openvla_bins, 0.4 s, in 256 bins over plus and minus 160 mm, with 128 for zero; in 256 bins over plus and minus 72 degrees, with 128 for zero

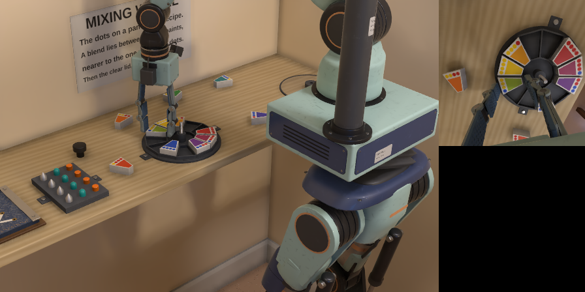R -149 -51 1707, -1 86 51, 95 18 -28, 56. Base. Camera 861, 1 -86 -51

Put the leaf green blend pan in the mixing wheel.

128 114 120 128 128 128 104 128 128 128
